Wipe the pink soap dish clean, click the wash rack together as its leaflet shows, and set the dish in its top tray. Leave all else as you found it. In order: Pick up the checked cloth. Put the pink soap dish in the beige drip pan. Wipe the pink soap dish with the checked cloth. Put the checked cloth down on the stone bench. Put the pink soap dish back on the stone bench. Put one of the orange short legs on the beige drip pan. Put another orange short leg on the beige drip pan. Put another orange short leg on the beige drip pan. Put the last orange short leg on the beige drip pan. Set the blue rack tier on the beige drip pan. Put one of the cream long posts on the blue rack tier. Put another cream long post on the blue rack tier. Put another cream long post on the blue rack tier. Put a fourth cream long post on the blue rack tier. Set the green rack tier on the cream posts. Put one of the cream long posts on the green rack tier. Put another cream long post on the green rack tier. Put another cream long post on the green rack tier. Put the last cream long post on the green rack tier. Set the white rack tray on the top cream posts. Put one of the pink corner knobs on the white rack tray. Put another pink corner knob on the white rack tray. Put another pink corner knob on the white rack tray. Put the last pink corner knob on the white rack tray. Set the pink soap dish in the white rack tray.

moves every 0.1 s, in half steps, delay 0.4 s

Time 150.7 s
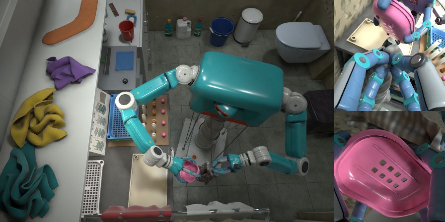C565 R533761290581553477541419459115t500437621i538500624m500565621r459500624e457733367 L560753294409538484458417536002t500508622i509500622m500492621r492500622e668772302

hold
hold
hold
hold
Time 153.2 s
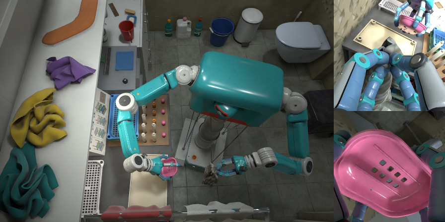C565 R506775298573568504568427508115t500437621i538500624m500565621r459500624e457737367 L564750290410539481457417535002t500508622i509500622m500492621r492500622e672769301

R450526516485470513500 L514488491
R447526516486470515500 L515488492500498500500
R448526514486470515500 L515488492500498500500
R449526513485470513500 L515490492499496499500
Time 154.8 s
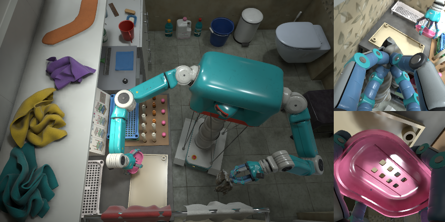C565 R461801311527595517541473587115t500437621i538500624m500565621r459500624e454738373 L577742281412540474453417531002t500507622i509500622m500492621r492500622e682763301

R450526516486470515500 L511492494499498499500
R452532516486472512500 L510492495500498500500
R459540514488476510500 L508492497500498500500e500504503
R473552508493486507500 L508492497500498500500
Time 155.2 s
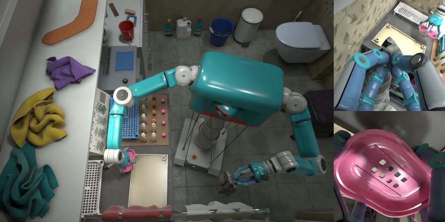C565 R447808315512599510518488598115t500437621i538500624m500565621r459500624e452738379 L580740279413540472453417530002t500507622i509500622m500492621r492500622e684762301

R489558503497494503500 L506494497500498500500
R499550501 L506496497
R501534501 L504494498
R501518501
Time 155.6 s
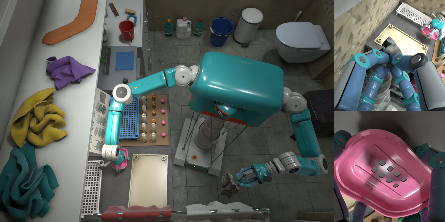C565 R437816318502600502497498600115t500437621i538500624m500565621r459500624e450740384 L582739277413540471452417529002t500507622i509500622m500492621r492500622e685761301

L501496501
hold
hold
hold
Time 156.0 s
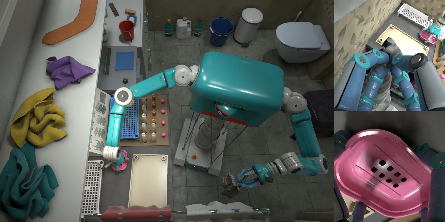C565 R435827318500600501495499600115t500437621i538500624m500565621r459500624e452746382 L583738276414540470451417529002t500507622i509500622m500492621r492500622e685761301

R501498501
R501500501
R501502501
R501504501
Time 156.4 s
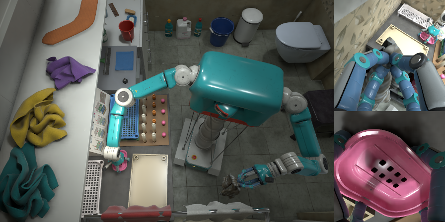C565 R435828318500600501495499600115t500437621i538500624m500565621r459500624e452746382 L583738276413540470452417529002t500507622i509500622m500492621r492500622e685761301

R501496501
hold
hold
hold
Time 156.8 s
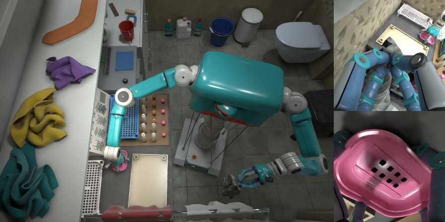C565 R435828318500600501495499600115t500437621i538500624m500565621r459500624e452746382 L583738276413540470452417529002t500507622i509500622m500492621r492500622e685761301

hold
R499498501
Rt500500501i505500500m500502501r496500500
Rt500504502i509500500m500501501r491500500
Rt500506503r491500500
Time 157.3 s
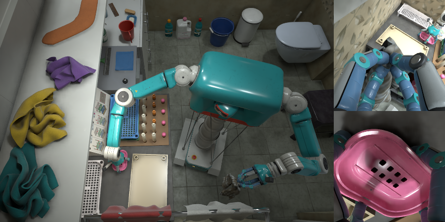C565 R435828318500600501495499600115t500437621i538500624m500565621r459500624e452746382 L583738276413540470452417529002t500507622i509500622m500492621r492500622e685761301

Rt500506504i509500500m500497503r491500500
Rt500506503i509500499m500497502r491500499
Rt500504503i509500500m500497503r493500500
Rt500500501i508500499m500497502r495500500
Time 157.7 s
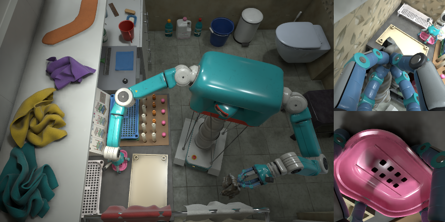C565 R435828318500600501495499600121t500435621i540500624m500569620r457500624e452746382 L583738276413540470452417529002t500507622i509500622m500492621r492500622e685761301

hold
hold
Rt500486494i500500501m500501500
Rm500500501
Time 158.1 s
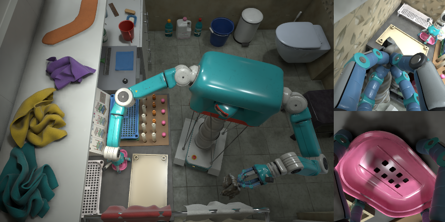C565 R435828318500600501495499600124t500436624i550500624m500574620r447500624e452746382 L583738276413540470452417529002t500507622i509500622m500492621r492500622e685761301

Rt500487494i500500501
Rt500497499m500501500
R501486501t500501501
R502458504t500502502
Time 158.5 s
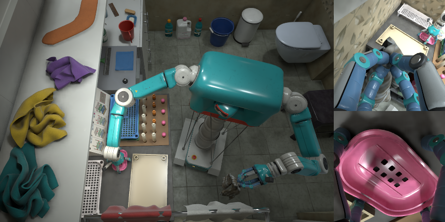C565 R435828318500600501495499600126t500432623i556500623m500575620r443500624e452746382 L583738276413540470452417529002t500507622i509500622m500492621r492500622e685761301

R511432505497500500500t500502502i501500500
R538420500494502497500t500502502m500500501
R565422492489502495500i501500499m500499501r499500499
R580430488486502495500t500502501m500499501
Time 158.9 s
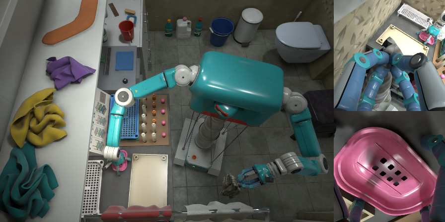C565 R435827318500600501495499600126t500421619i556500624m500576621r443500624e452746382 L583738276413540470452417529002t500507622i509500622m500492621r492500622e685761301

R587434486486502495500m500501500
R590438486487502493500i501500500m500501500
R591436484484504493500
R589438484484504493500
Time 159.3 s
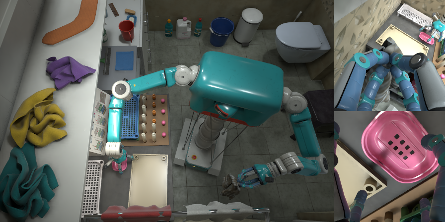C565 R441814318501600497496503600126t500423621i557500624m500577621r443500624e449737388 L583738276413540470452417529002t500507622i509500622m500492621r492500622e685761301

R590438486484502493500
R590438486486502495500
R589438484486502495500
R590438486484502493500
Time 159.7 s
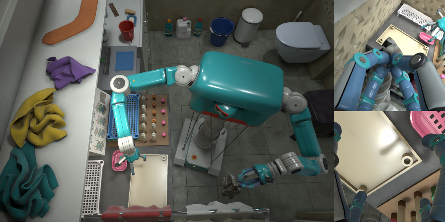C565 R463798313505599485498516599126t500425622i558500623m500577621r442500623e448732391 L583738276413540470452417529002t500507622i509500622m500492621r492500622e685761301

R583442487487502493500
R570452489489502495500
R549464491491502497500
R523482496
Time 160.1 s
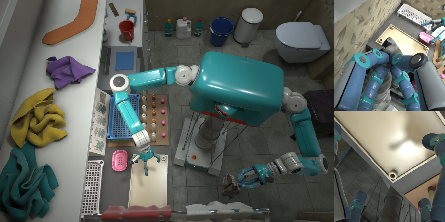C565 R483785309509596473501527596126t500425622i558500623m500577621r442500623e448729389 L583738276413540470452417529002t500507622i509500622m500492621r492500622e685761301

R507494501499500499500
hold
hold
R499498501
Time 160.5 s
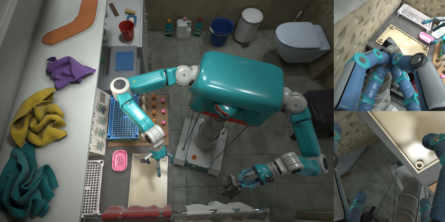C565 R498775306511593465504535594126t500425622i558500623m500577621r442500623e450728383 L583738276413540470452417529002t500507622i509500622m500492621r492500622e685761301

hold
hold
B499500496
B497500488
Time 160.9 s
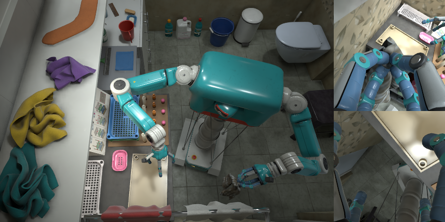C565 R499774306512593464504536593126t500425622i558500623m500577621r442500623e450728383 L583738276413540470452417529002t500507622i509500622m500492621r492500622e685761301

B495500477
B493499467
R500496506 L499496504 B490498459
B488497450
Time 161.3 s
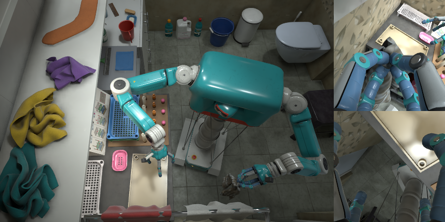C565 R498774306512593464504535593126t500425622i558500623m500577621r442500623e450728383 L583738276413540471452417529002t500507622i509500622m500492621r492500622e685761301

R499498502 B487496441
L499498502 B485495432
B484493425
B484491416
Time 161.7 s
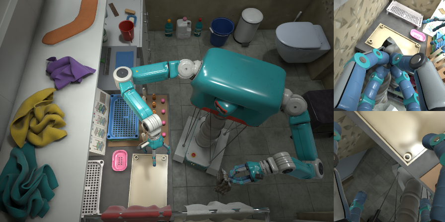C565 R492774320508593463514535592126t500425622i558500623m500577621r442500623e451728399 L573738282411540480455417534002t500507622i509500622m500492621r492500622e678761296

R499498502 B483490405
L499498502500502500500 B482489397
L498496504 B482487394
B483484395
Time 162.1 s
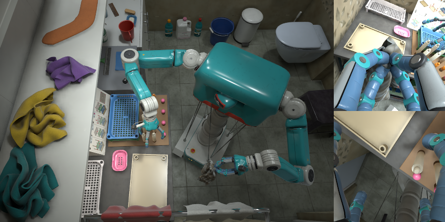C565 R485774344502593462529536589126t500425622i558500623m500577621r442500623e458728427 L558738292409540495461417541002t500507622i509500622m500492621r492500622e665761289

B484483394
B485481399
B486479405
B487477412
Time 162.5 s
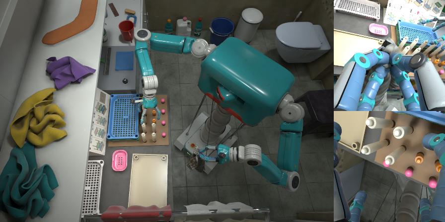C565 R481774375494593463548536580126t500425622i558500623m500577621r442500623e472728462 L541738309410540515471417549002t500508622i508500622m500492621r492500622e645761283

B488475419
L500498500 B489473430
B491472442
R500498498 B494470454
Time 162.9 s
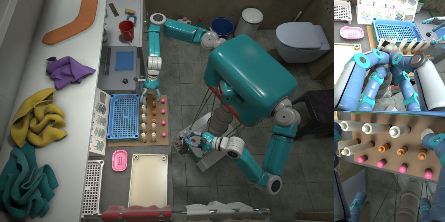C565 R482774404486593465563536569126t500425622i558500623m500577621r442500623e492728491 L527738327415540534482417553002t500508622i508500622m500492621r492500622e623761280

L500498500 B496469472
R498498498 L500498500
L503498496
R506496499
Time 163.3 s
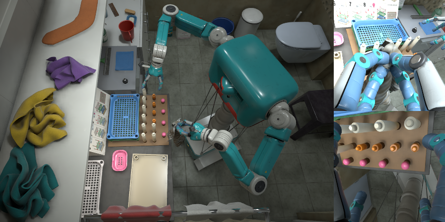C565 R486774424481593467573536558126t500425622i558500623m500577621r442500623e510728510 L519738341421540546490417555002t500508622i508500622m500492621r492500622e606761280

hold
R500498500
hold
hold
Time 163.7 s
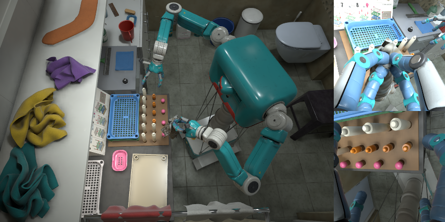C565 R485774428480593468575535556126t500425622i558500623m500577621r442500623e515728514 L516738343423540549492417556002t500508622i508500622m500492621r492500622e599761280

hold
hold
hold
B500500500
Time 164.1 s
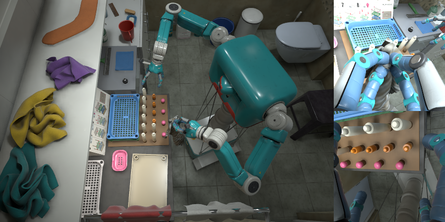C565 R485775427480593468575535556126t500425622i558500623m500577621r442500623e515728514 L516738343423540549492417556002t500508622i508500622m500492621r492500622e600761280

B500500499
B500500486
B505500473
R505496505 B511499464
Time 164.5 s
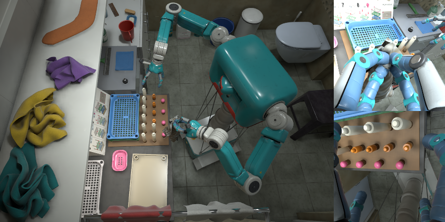C565 R485774427480593468575536556126t500425622i558500623m500577621r442500623e514728514 L516738343422540549492417556002t500508622i508500622m500492621r492500622e600761280

L494500501 B515497456
B519497447
B523495443
R503496501 B525493445
